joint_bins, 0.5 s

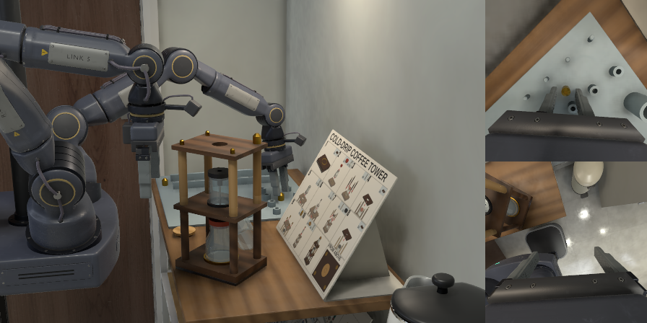R joints -1 -22 -10 120 -24 80 7, 241 -335 293, 0 0 -100, -20 -98 0, 110. L joints 3 62 -18 55 5 54 -61, 652 288 40, 12 -12 -99, -72 -69 0, 36. Torso joints 506. Base. Camera 172 -1631 712, 18 94 -28, 98 -19 -1

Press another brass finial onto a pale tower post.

128 128 128 128 128 128 128 255 131 132 130 128 129 123 126 83 128 128 128 128
